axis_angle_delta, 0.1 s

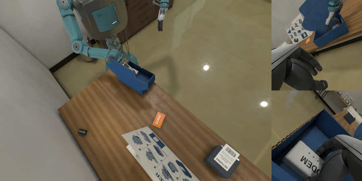R 596 -50 22, 0 1 -100, 92 40 0, 53, tips 15 14 124, 21 82 125, 5 82 125. L 428 331 172, 11 -9 -99, -76 63 -14, 24, tips 15 -27 124, 21 -67 126, 4 -66 125. Base. Camera 1239 -195 960, -47 11 -88, 46 88 -14

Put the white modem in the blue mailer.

right gripper: 3.8; thumb: 0.1 0.4 0.0; index: 0.0 -0.3 0.0; middle: 0.0 -0.2 0.0
left position: 0.0 0.0 0.0; gripper: 2.4; thumb: 0.0 0.0 0.0; index: 0.0 0.0 0.0; middle: 0.0 0.0 0.1
base: 0.0 0.0 0.0
